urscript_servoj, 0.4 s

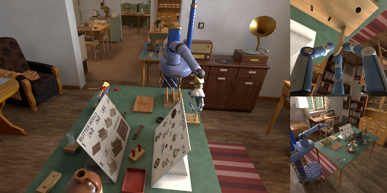R joints -2 74 30 45 -49 42 -54, 790 144 109, 49 -1 -87, 1 100 0, 23, tips 0 -20 147, 17 10 147, -17 9 147. Torso joints 571. Base. Camera 1866 -123 801, -87 -8 -49, -9 100 1
servoj([-0.0411, 1.2869, 0.5179, 0.7848, -0.8546, 0.7345, -0.9450])
rq_move(213)
set_thumb([0.000, -0.020, 0.147])
set_index([0.017, 0.010, 0.147])
set_middle([-0.017, 0.009, 0.147])
set_torso([0.571])
set_base([0.000, 0.000, 0.0000])

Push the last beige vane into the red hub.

servoj([-0.0484, 1.3142, 0.5162, 0.7488, -0.8554, 0.7310, -0.9549])
rq_move(212)
set_middle([-0.017, 0.010, 0.147])
set_base([0.000, 0.000, 0.0001])
